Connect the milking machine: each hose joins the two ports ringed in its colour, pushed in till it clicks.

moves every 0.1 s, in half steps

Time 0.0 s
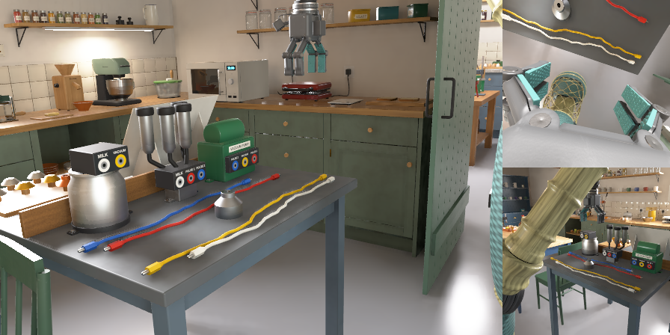C515 R537519553500600500557500582112e655447573

hold
R499506506
R495514514
R490526527500506500500
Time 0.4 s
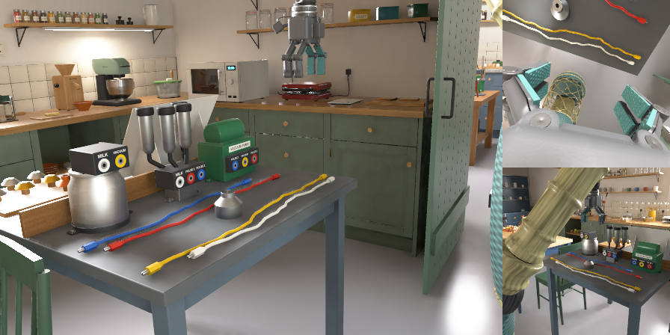C515 R536521555500600500557500582112e655448573

R488540541500514500500
R485550551500526500500
R483554557500538500495e481514511
R482556560500546500500e479512508
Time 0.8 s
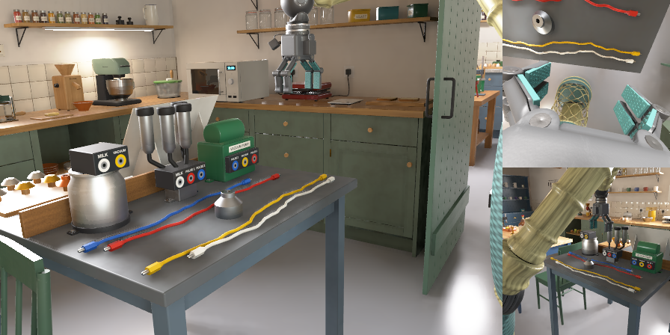C515 R533532567501600499575500567108e651450575

R481560561501552502490e477508502
R482560560501556502500e474508499
R482558560500556500495e470508500
R482558563500556500500e467510499
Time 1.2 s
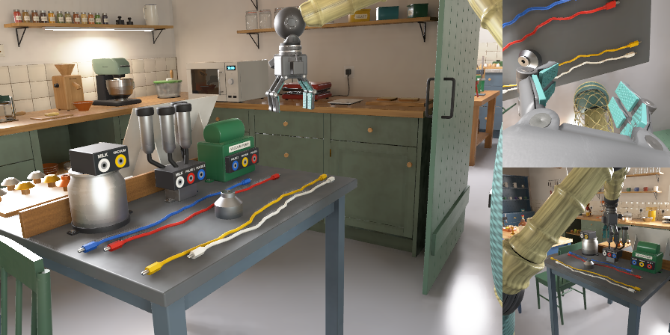C515 R529545581501600499595500530096e645453576

R482560563501556502496e464512499
R481560561503556500500e462514499
R482558560503556500495e460516500
R481560561501556502500
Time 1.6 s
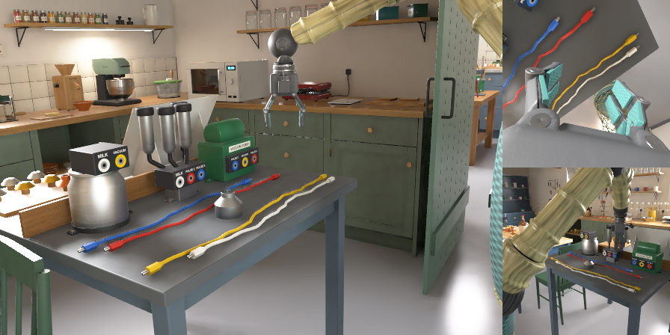C515 R525559594501600500599499488086e637456576

R481560561500554500495
R482560563500554500500
R480562564501552502496e456530508
R480568567503544500500e455542516
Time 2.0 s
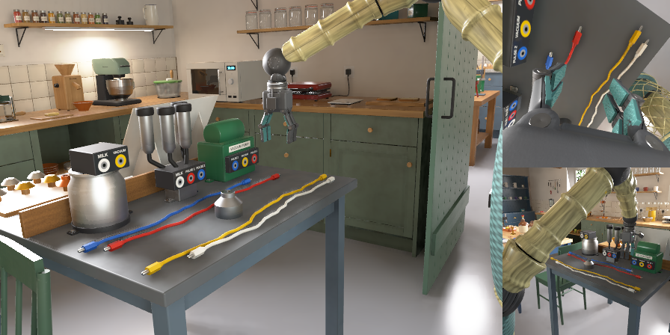C515 R521572608500600499587499450076e627462577

R479574570503528500495
R482570560501514502500
R486558545501504502495
R491544529
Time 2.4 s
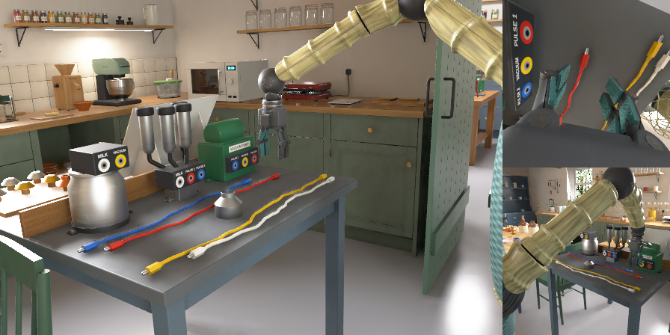C515 R517586621500600500581500442065e618473582

R495532514500500500495
R498524507500500500500
R498514501
R500508497
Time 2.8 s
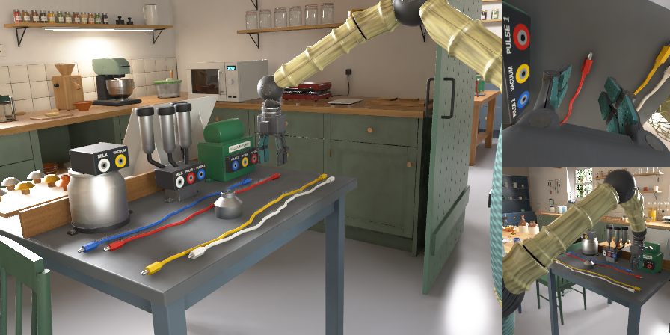C515 R517591622500600500581500442060e616476583

hold
hold
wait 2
R497508500500500500472e500508507
R497518500
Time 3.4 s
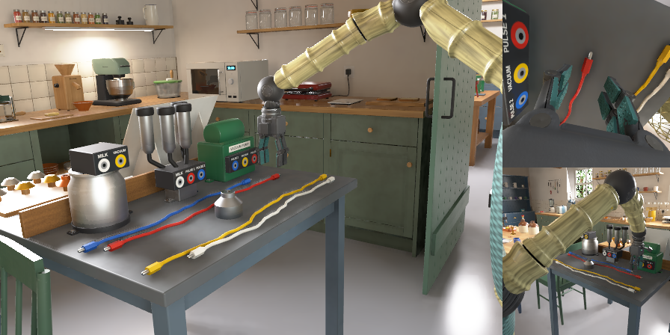C515 R517592622500600500581500442052e616477584

R494534499500502500500
R492540499
R493542498500502500500
R496540498
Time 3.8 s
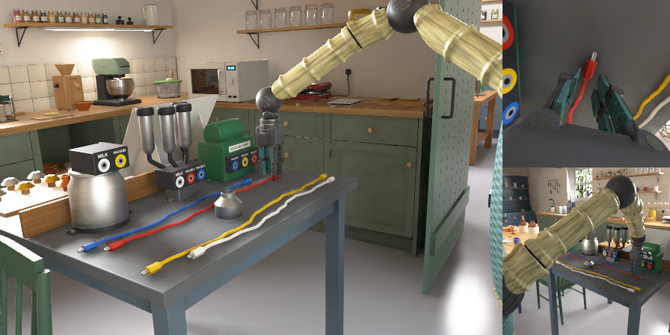C515 R515601622500600500580500441032e612481584

R500528500
R502516499
R500508497
R499504498
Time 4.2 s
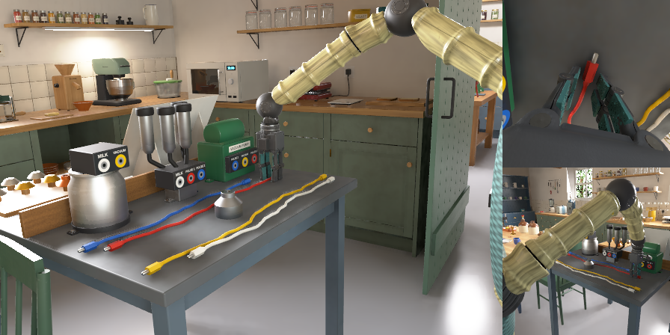C515 R515605622500600500580500441032e611483585

hold
R500498500500500500468
hold
hold
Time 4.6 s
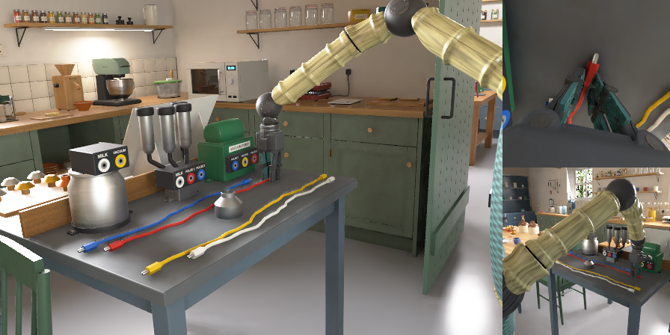C515 R515605622500600500580500441017e611483585

R500500500
Re505502504
hold
hold
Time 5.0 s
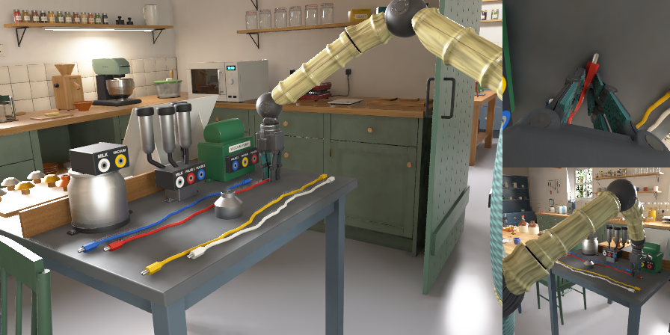C515 R515605622500600500580500440016e611484585

hold
R499486498
R500472500
R503460500500492500500
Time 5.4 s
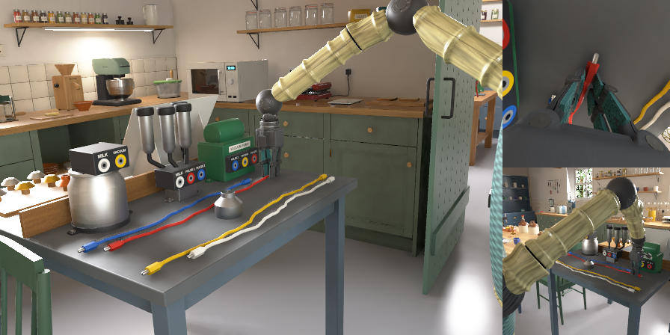C515 R515601622500600500581500441016e612482585

R503460500500482500500
R501466502500470500500e523494511
R502472503500456500500e525502517
R504474505500446500500e527504520
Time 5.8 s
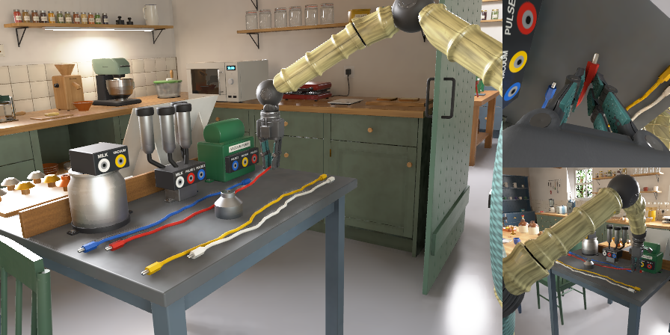C515 R516594623500600500594500465016e616481587

R506472505500438500500e527506523
R506472505500434500500e529506523
R509474508500434500500e531510525
R512480513500434500500e532512526
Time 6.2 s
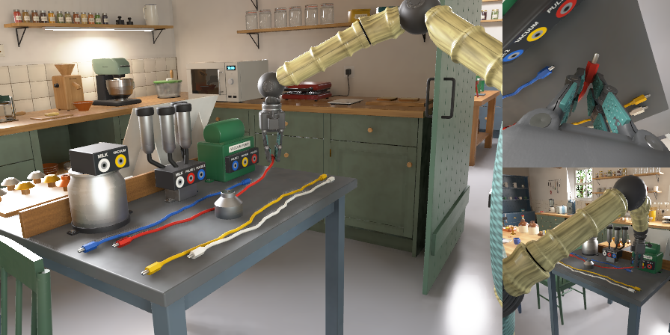C515 R518588624500600500599500514016e623482592

R516486518500434500500e532514526
R515492521500434500500e530520527
R515496521502436499500e529522526
R511502522503440500500
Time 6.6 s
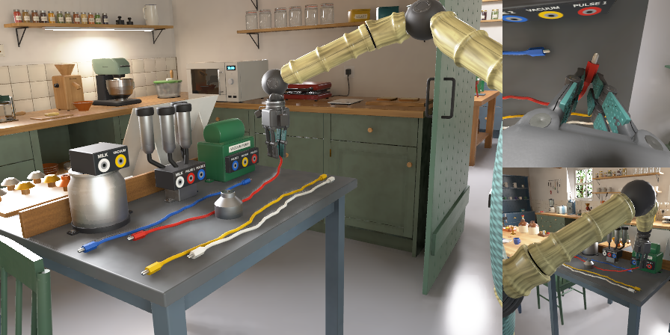C515 R521587629500600500581500559016e629486598

R504508522500444500500
R495512521500456500500
R490516520500468500500
R485518516500482500500
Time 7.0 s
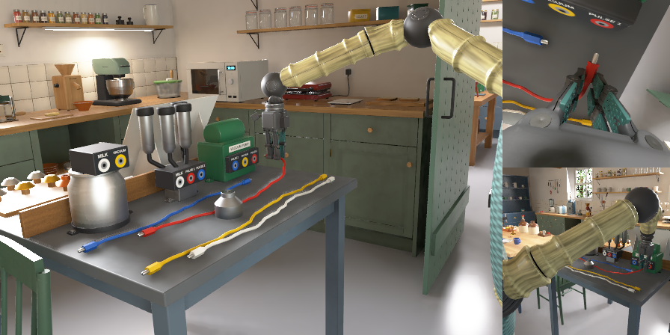C515 R520590634500600500560500580016e629491601

R482516513
R486512511
R491508504
R496502501501500502500
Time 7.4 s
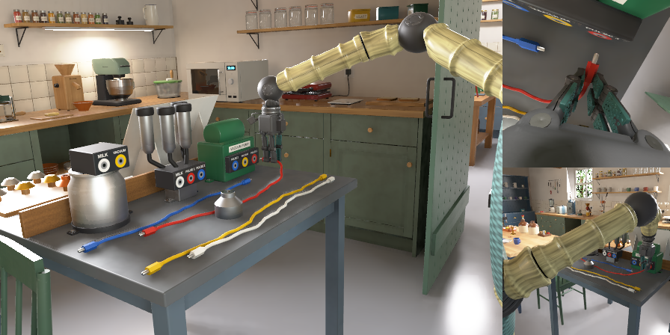C515 R517593636500600500559500581016e626495601

hold
hold
R500498500
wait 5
R500498497
hold
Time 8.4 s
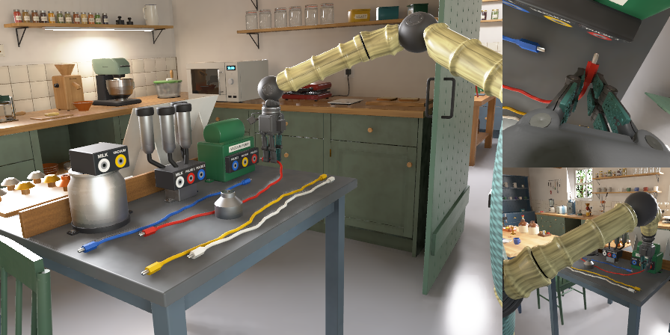C515 R517592636500600500559500581016e626495601

hold
hold
R493500500500498500500
R488500501
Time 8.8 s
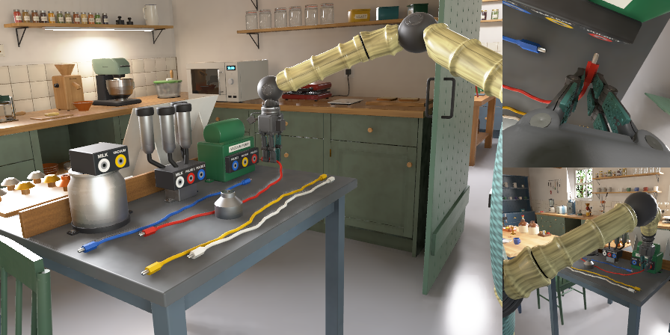C515 R516592636500600500558500581016e625495601

R487502502
R488502504
R490500507e491512502
R490498507e491512502
